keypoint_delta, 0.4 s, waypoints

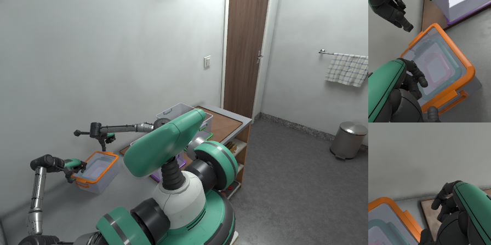R -489 711 902, -6 100 4, -7 -4 100, 22, tips 17 21 106, 17 72 107, 6 43 74, -10 40 66, -21 39 60. L -569 733 699, -6 100 4, -35 2 -94, 21, tips 17 -22 107, 17 -72 108, 6 -44 74, -10 -41 66, -21 -39 60. Base. Camera 866, -3 54 84, 100 6 0

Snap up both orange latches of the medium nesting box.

R503500503498500503499501494t500500500i500500500m500500500r500500500l500500500 L503499503497501494500501503t500501501i500499500m500500500r500500499l500500500 B495436502
